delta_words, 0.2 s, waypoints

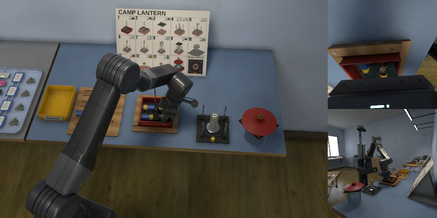R -32 1264 913, -31 95 2, -6 0 -100, 25. Camera 2067, -2 80 60, 100 3 0

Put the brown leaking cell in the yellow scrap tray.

R up 21 tipaway 0 close 6
